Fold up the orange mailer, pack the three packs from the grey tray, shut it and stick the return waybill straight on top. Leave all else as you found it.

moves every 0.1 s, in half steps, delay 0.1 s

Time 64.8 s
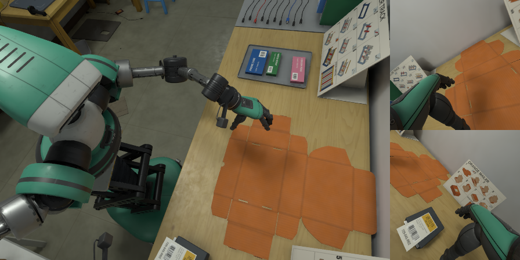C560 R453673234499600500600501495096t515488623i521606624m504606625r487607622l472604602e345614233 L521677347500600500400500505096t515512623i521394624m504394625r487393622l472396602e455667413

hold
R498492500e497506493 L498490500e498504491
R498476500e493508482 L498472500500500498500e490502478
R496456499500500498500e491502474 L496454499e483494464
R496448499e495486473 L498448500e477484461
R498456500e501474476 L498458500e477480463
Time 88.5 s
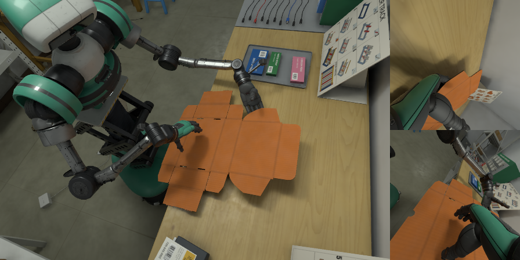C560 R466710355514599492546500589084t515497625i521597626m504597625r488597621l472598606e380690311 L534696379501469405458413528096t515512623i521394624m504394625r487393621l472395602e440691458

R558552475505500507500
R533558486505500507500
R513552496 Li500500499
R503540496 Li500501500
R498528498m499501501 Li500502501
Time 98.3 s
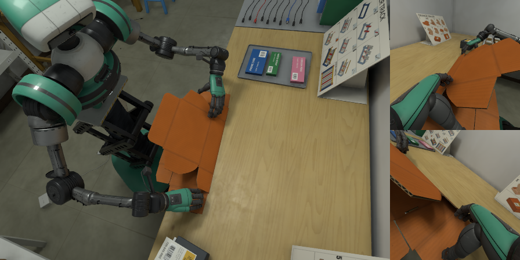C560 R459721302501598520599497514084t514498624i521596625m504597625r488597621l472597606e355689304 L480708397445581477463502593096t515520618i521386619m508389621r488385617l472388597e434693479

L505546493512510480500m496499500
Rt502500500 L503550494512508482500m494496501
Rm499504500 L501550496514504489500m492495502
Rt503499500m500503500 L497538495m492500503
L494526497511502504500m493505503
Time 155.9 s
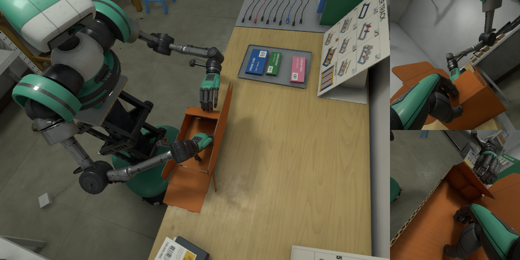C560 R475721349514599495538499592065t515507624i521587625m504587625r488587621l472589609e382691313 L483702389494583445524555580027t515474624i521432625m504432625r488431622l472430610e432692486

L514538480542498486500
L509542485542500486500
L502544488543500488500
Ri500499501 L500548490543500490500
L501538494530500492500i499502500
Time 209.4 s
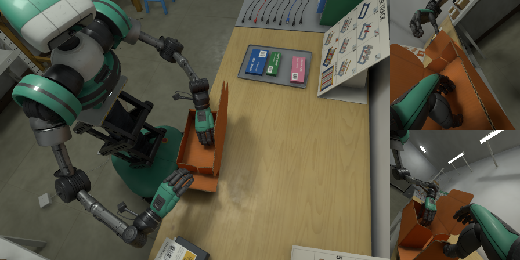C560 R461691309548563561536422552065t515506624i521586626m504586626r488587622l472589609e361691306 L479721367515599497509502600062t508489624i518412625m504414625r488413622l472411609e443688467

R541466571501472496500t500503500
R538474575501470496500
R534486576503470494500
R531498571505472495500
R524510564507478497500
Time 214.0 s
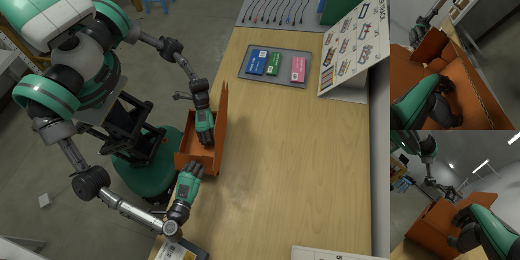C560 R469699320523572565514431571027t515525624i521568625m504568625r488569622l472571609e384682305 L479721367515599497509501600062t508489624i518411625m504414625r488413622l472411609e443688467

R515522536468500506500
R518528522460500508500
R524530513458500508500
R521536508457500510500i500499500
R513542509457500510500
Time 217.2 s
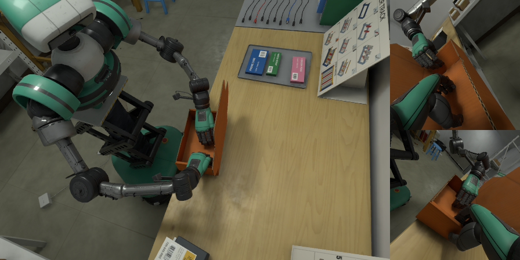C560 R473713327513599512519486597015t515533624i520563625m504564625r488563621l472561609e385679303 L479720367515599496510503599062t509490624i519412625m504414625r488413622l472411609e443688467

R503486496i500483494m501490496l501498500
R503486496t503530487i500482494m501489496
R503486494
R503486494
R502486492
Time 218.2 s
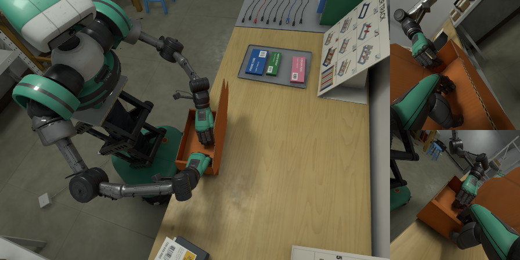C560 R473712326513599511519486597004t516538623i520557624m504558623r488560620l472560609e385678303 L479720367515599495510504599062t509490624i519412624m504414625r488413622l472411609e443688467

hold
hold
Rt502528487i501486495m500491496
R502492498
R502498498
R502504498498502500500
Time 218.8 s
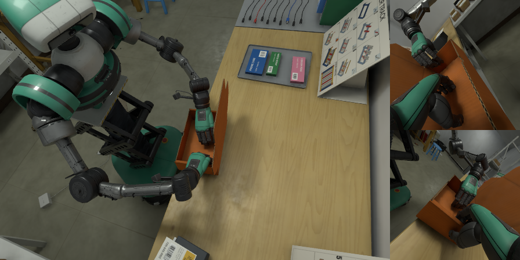C560 R473712326513599511519486597004t516538624i522557625m504558624r488560620l473560609e385678303 L479720367515599495510504599062t509490624i519412624m504414625r488413622l472411609e443688467

R502508498
R502508498
R502510498498500502500
R502512500
R502516500498500502500
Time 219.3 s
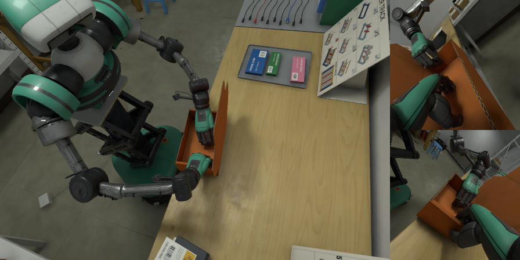C560 R473714326513599509519488598004t516538624i522557625m504558624r488559620l473560609e385678303 L479721367515599497510502600062t509490624i519412625m504414625r488413622l472411609e443688467

R502520498498500502500
R502520498
Rt501528487i498485494m501490496l499497500
R502520500
hold
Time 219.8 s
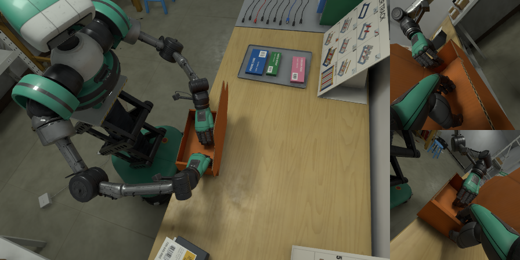C560 R473714326514599509518489598003t516538623i522557625m505557624r488559620l472559609e385678303 L479721367515599497509502600062t508489624i518411625m504414625r488413622l472411609e443688467

Rl500496499
hold
Rt500524490i498488496m500492497 L497530507t507504501i502502501m500499500r500499500l500499499
R502518498t499520492i499490496m500493497l501496499 L497522507t507509501i502497501m500494500r500494500l500495498
Rt498518493i499492497m500494497r500500501 L497510506t507515501i502493501m500489500r500489500l500490496
R502516498t498516494i500493497r500501501l501497499 L497496504t506516500i502492500m500489500r500489500
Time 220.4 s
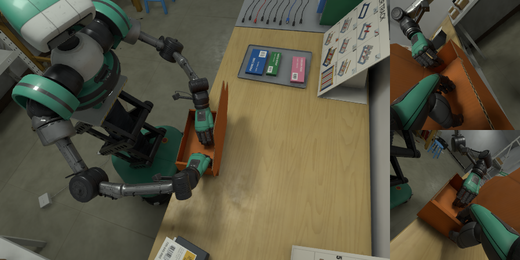C560 R473714326513599508518489598004t516538624i521557625m505557624r488559620l472558609e385678303 L479720368515599498509501600072t511495625i518409626m504408625r488407622l473408608e443688467

Rt498515495i499494498m500495498 L494478497505492507500t505513500i503490500l499492497
Rt498514495r499500500 L491456486510478512500t501505500
Rt498513496l500498500 L484444479513462515500t500501500i501499500
Rt498512496 L477442473514454513500t499498500
L473448472511450508500
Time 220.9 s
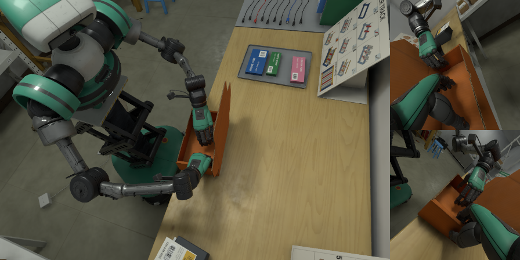C560 R474714326513599509518489598004t516538624i521558625m505558624r487560621l472558609e385678303 L475711365505600507488493599090t515506625i521401626m504401625r488400622l472402606e446685461

Rt498511496i500494498l501497499 L469456472510448502500
L465462473505448493500
Rt497511496 L461468470501448486500
L459476472498450481500
L457484469494452478500
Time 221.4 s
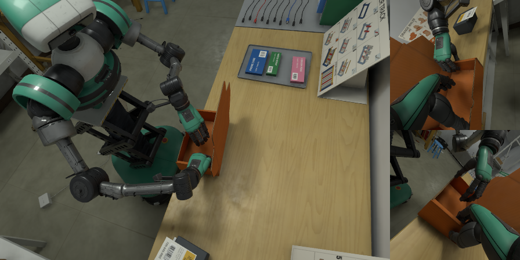C560 R474714326513599509518489598005t515538624i521558625m505557624r487560621l472558609e385678303 L466701358507599512445493584089t515505624i521401625m504401625r488400622l472402606e445685451

L455492469489456473500
L453498468485458471500
L452504466481460470500
L454512463479462470500
L457520459476464469500e470510455
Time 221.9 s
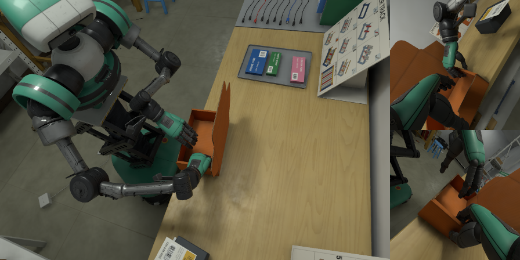C560 R474714326513599508518489598005t515538624i521557625m505557624r487560621l472558609e385678303 L456700351525597506422517560089t515505624i521401625m504401625r488400622l472402606e440688443

L460524455474466468500e475502452
L469526451472468468500e470500447
L478528445471468470500e460502443
L493526440469472472500e454500442
L510518437470474474500e457492441
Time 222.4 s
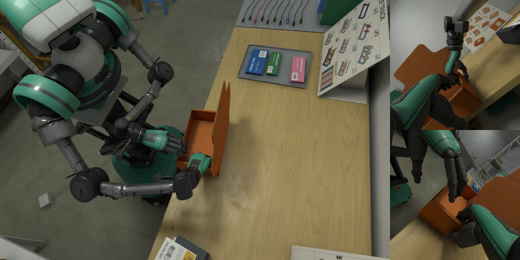C560 R474714326513599508519489598005t515538624i521557625m505557624r487560621l472558609e385678303 L449706338550586495418549529089t515505624i521401625m504401625r488400622l472402606e432689430

L518508450477482481500
L513504474488492489500
hold
hold
hold
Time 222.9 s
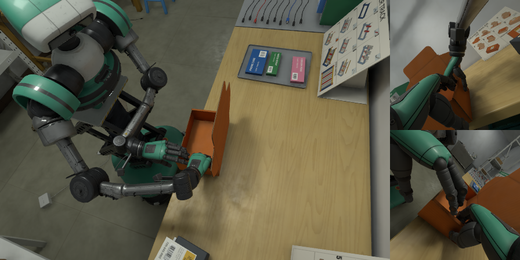C560 R474714326513599509518489598005t515538624i521557625m505557624r487560621l472558609e385678303 L452707330561579490423562513089t515505624i521401625m504401625r488400622l472402606e426687421

hold
hold
L502502498
L503504496
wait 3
L500500533498506502500t500495500i500505500m500506500r500505500l500505502
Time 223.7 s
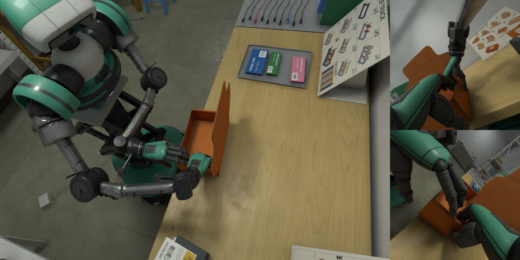C560 R474714326513599509518489598005t515538624i521557625m505557624r487560621l472558609e385678303 L452708330561579490422562513089t515505624i521401625m504401625r488400622l472402606e426687421

L499500569498512502500t500489500i500511500m500511500r500510500l500509504
L505502599495518503500t500489500i500511500m500511500r500511500l500505502e555526613
L512502606495520503500t500498500i500501500m500501500r500506500l500502501e557514627
L522502608493522503500t500493500i500503500m500502500r500504500l500501500e556502641
L530504606493524503500t500498500e549490648
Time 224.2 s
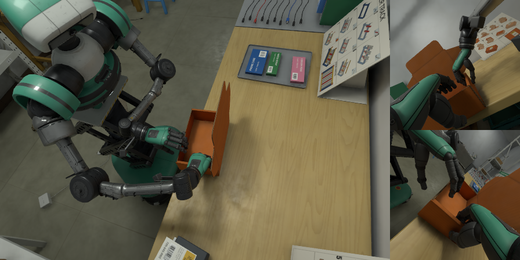C560 R474714326513599509519489598005t515538624i521557625m505557624r487560621l472558609e385678303 L452707346558579481423561520069t515495625i521411626m504412625r488411622l473409609e435692440

L539506605493526503500t500497500i500502500l500501500e541476657
L541504604495526503500t500501500i500501500e530460661
L538502597493526503500t500497500i500502500m500501500e517448654
L535502582493524503500t500491500i500505500m500502500e504442637
L531504549496516501500t500499500i500501500m500501500
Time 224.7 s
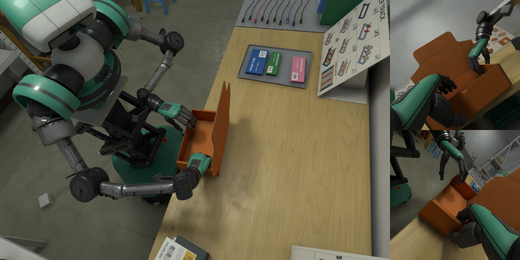C560 R474714326513599509519489598005t515538624i521557625m505557624r487560621l472558609e385678303 L461708374550578462429561534062t515491625i521414626m504413625r488413622l474415610e443682485

L529502516t500504500i500498500
R503516496500502502500 L527500495500502502500
R509516494 L528500491
R518516491500504502500 L534502492502504500500
R524516490499506504500 L538502491
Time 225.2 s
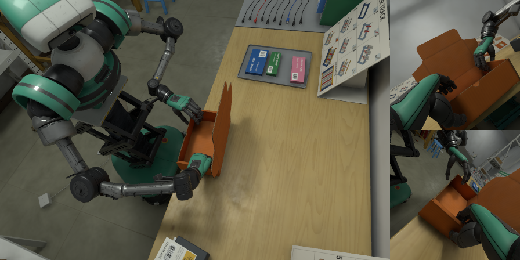C560 R475714326514599508519489597004t515538624i521558625m505557624r487560621l472558609e387678304 L467708377546578459430561537064t515493625i521414626m504414625r488413622l474415610e444678490

R529516487499508504500 L545500490500506500500
R531516486500506502500 L547500487498506500500e514482501
R531516486500506502500 L547500489500506500500
R529516487500506502500 L543502490500506500500
R524516490500506502500 L534500490500506500500
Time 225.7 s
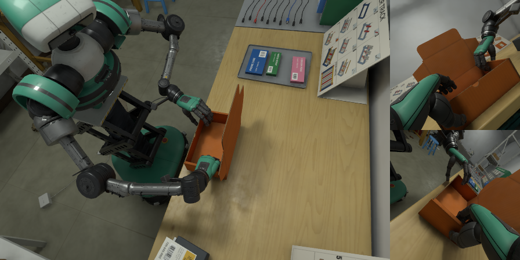C560 R482714323513599508524489596004t515538624i521558625m505557624r487560621l472557609e392676306 L477708374545578457432561540064t515493625i521414626m504414625r488413622l474415610e446675490

R518516491 L530500494
R511516494498504502500 L520500494500502500500
R507516495 L511502496
hold
hold
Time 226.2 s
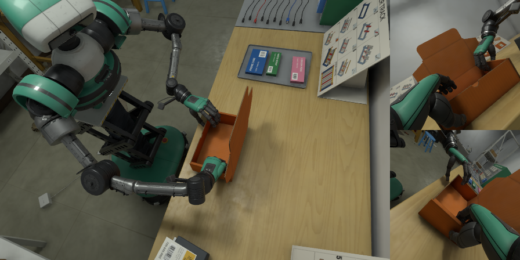C560 R487714322514599507528489595004t515538624i521558625m505557624r487560621l472557609e396675308 L483708373544578455433561543064t515493625i521414626m504414625r488413622l474415610e447673490

R498516498t498510497l502498499
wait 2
Rt499505498i500497499m500497499l500499500 L493494503r500503500l499499499
R498514498t500500499i500500501m500499500l499500500 L485480505t500496500i500502500m500501500l499499499
R498508498t500499500i500501500m500501500r500501500l500501500 L485448501502498500500t500499500i500501500m500502500r500501500l499496499e509480504
R498502498t500499500i500501500m500502500r500502500l500502500 L491418494502496500500t500499500m500501500r500501500l499497498e520468494
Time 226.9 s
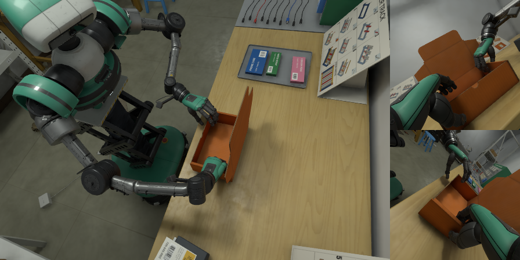C560 R487714322514599507528489595006t516537624i521559626m505558624r487560621l472558609e396674308 L481706374544578456433561542061t515491625i521415626m504415625r488416622l474417611e447673490

R496484499t500498500i500502499m500502500r500503500l500503500 L500394488502494502500t500493500i500504500m500503500e528460483
R496466501t500497500i500503500m500503500r500504500l500503500 L507386487504492503500t500500499i500501500m500501500l499499499e531458476
R499446504t499491500i500508500m500509500r500509500l500509500 L519382485504490503500t500495500i500503500m500502500l499498499e533454466
R502436509t499486500i500513500m500514500r500512501l499511501 L528384483504490501500t500502500i500499500m500499500l499497498e532452459
R507424526498502502500t500482501i500517500m500517501r500516501l498519500 L542390482506488503500i500499500l499497498e531450457
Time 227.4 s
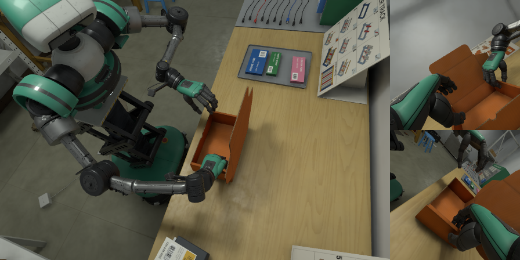C560 R487706322513599507528490595021t515530624i521565625m505565624r487568621l472565609e396673307 L483679371545580460429559539055t515487625i521417626m504417625r488416622l474418611e454664486

R512424545496504501500t500481500i500518500m500518501r500518500l499520500 L551396481506488503500i500499500m500499500l499497498e528450450
R519454569492508500500t500486500r500512500l501512500 L561400479504486503500l499496498e526450450
R525498580490510500500l502504500 L570408477504486503500l499496498e522450447
R523554570492508500500i500502500l501502500 L578414475506486503500l499496498
R516592546494506501500l500503500 L583420473506486501500l499497498
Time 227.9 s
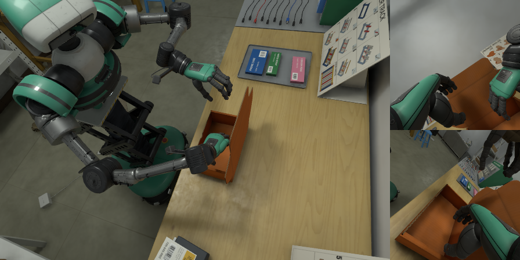C560 R492698337513599499534496594063t515508624i521586625m505586625r487587622l472587610e400672309 L500652366546583470423555533058t515489625i521416626m504416625r488416622l474417611e462649471

R502612519494506501500 L585432470504488501500l499497498
R496602501494506499500 L582450467504488501500l499497498
R495572495 L555494478l499496498e501486464
R498544498498502500500 L524536490l499496498e500508492
R500524502l500501500 L506556501l499496498
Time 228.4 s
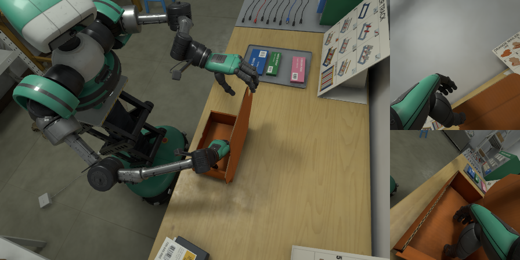C560 R492719339513599496537499593064t515507624i521586625m505586625r487587622l472589609e397678312 L515644360547585476420552529058t515489625i521416626m504416625r488416622l474418611e463642460

R499518504 L502550502l499497498
R498514500 L500534500l499497498
R498518498i500501500m499500500 L500524498l499497498
R498520498 L502512498l499496498
R498522498i501501500 Ll499496498
